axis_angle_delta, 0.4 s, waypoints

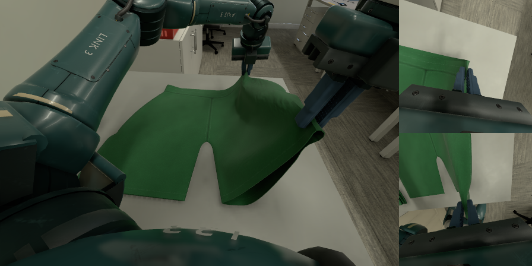R 342 26 1013, -10 17 -98, 48 -86 -20, 11. L 683 254 887, 36 12 -92, 48 -87 8, 7. Base. Head 35 45. Camera 96 47 1175, 58 40 -71, 57 -82 0

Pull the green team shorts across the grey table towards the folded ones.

right position: -1.8 3.3 2.1; rotation: 0.94 0.35 -0.03 1.9; gripper: 0.7
left position: -0.6 1.1 1.1; rotation: -0.97 0.25 0.00 0.7; gripper: 0.7
base: 0.0 0.0 0.0
